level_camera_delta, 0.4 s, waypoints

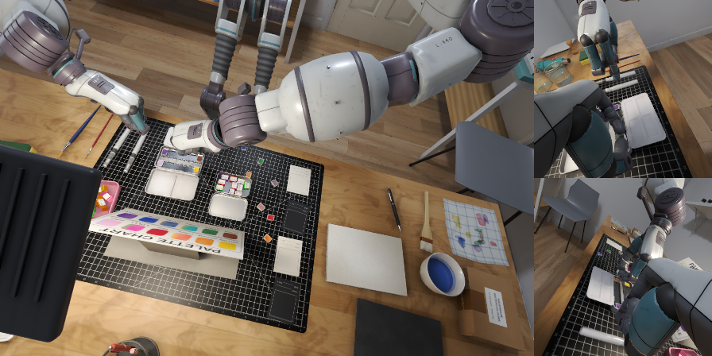R -236 590 429, 19 98 -8, 90 -21 -37, 0, tips 30 54 100, 26 60 154, 8 54 93. L -83 613 397, 5 98 21, 100 -5 0, 0, tips 24 -42 133, 27 -71 135, 9 -55 84. Base. Camera 654, 15 87 47, 99 -17 0

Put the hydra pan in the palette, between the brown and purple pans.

R500500500500500500500t499501500i500499501m500500501 L460501496512502500499t501497499i500502499m500500498 B500501499
